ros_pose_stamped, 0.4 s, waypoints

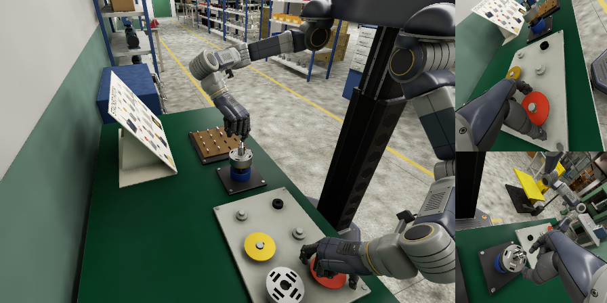R 494 13 170, 5 2 -100, -59 80 -1, 20, tips 15 22 124, 15 72 126, 6 43 74, -9 40 66, -22 39 59. L 426 426 19, 0 0 -100, -55 84 0, 92, tips 15 7 125, 24 -100 126, 6 -100 125, -10 -40 66, -22 -39 60. Base. Camera 745 612 564, -28 -77 -58, -94 35 -1
right_pose: {position: {x: 0.4943, y: 0.0127, z: 0.1698}, orientation: {x: -0.313, y: 0.950, z: 0.004, w: 0.027}}
right_gripper: {position: 0.0200}
right_thumb: {thumb_x: 0.0150, thumb_y: 0.0224, thumb_z: 0.1243}
right_index: {index_x: 0.0153, index_y: 0.0717, index_z: 0.1256}
right_middle: {middle_x: 0.0065, middle_y: 0.0432, middle_z: 0.0741}
right_ring: {ring_x: -0.0094, ring_y: 0.0399, ring_z: 0.0660}
right_little: {little_x: -0.0216, little_y: 0.0391, little_z: 0.0594}
left_pose: {position: {x: 0.4260, y: 0.4262, z: 0.0187}, orientation: {x: 0.286, y: -0.958, z: 0.001, w: 0.002}}
left_gripper: {position: 0.0916}
left_thumb: {thumb_x: 0.0152, thumb_y: 0.0065, thumb_z: 0.1246}
left_index: {index_x: 0.0241, index_y: -0.1001, index_z: 0.1255}
left_middle: {middle_x: 0.0065, middle_y: -0.1000, middle_z: 0.1255}
left_ring: {ring_x: -0.0100, ring_y: -0.0403, ring_z: 0.0661}
left_little: {little_x: -0.0216, little_y: -0.0393, little_z: 0.0597}
base: {forward: 0.0000, left: 0.0000, turn_left: 0.000}

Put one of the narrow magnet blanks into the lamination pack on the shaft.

right_pose: {position: {x: 0.4980, y: -0.0777, z: 0.1553}, orientation: {x: -0.181, y: 0.981, z: 0.003, w: 0.068}}
right_gripper: {position: 0.0154}
right_thumb: {thumb_x: 0.0150, thumb_y: 0.0264, thumb_z: 0.1243}
right_index: {index_x: 0.0153, index_y: 0.0667, index_z: 0.1256}
right_middle: {middle_x: 0.0057, middle_y: 0.0438, middle_z: 0.0738}
right_ring: {ring_x: -0.0095, ring_y: 0.0399, ring_z: 0.0661}
right_little: {little_x: -0.0214, little_y: 0.0391, little_z: 0.0595}
left_pose: {position: {x: 0.4260, y: 0.4254, z: 0.0190}, orientation: {x: 0.286, y: -0.958, z: 0.001, w: 0.001}}
left_gripper: {position: 0.0912}
left_thumb: {thumb_x: 0.0152, thumb_y: 0.0064, thumb_z: 0.1246}
left_index: {index_x: 0.0240, index_y: -0.0994, index_z: 0.1256}
left_middle: {middle_x: 0.0066, middle_y: -0.1006, middle_z: 0.1255}
left_ring: {ring_x: -0.0100, ring_y: -0.0405, ring_z: 0.0661}
left_little: {little_x: -0.0209, little_y: -0.0393, little_z: 0.0590}
base: {forward: 0.0001, left: 0.0000, turn_left: 0.000}
